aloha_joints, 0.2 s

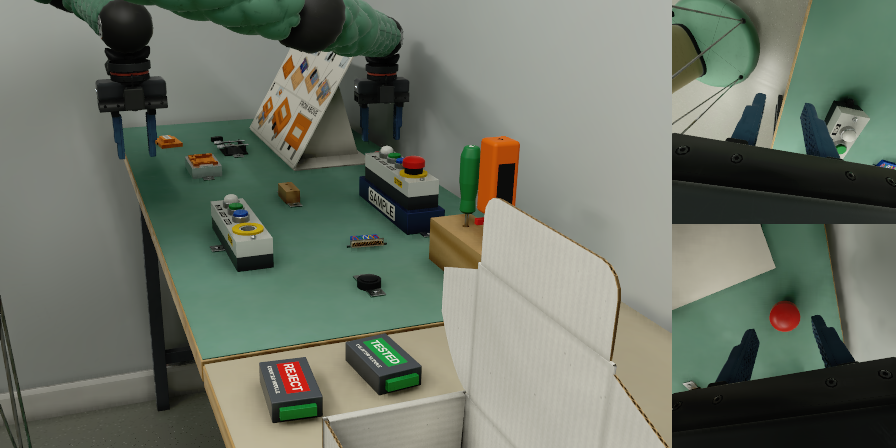R joints 72 8 -83 45 -106 81 -25, 1014 -17 81, 0 0 -100, 88 -48 0, 60. L joints 73 28 -101 134 66 -87 -4, 435 -18 144, 0 -1 -100, 93 -37 0, 40. Torso joints 845. Base. Camera -188 -1269 498, 61 71 -34, 76 -65 0
[1.281, 0.493, -1.760, 2.339, 1.146, -1.518, -0.068, 0.37, 1.265, 0.144, -1.440, 0.785, -1.854, 1.412, -0.428, 0.54, 0.845, 0.000, 0.000, 0.000]

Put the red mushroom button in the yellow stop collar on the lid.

[1.275, 0.507, -1.770, 2.344, 1.136, -1.515, -0.074, 0.37, 1.265, 0.144, -1.440, 0.784, -1.854, 1.412, -0.429, 0.54, 0.845, 0.000, 0.000, -0.001]
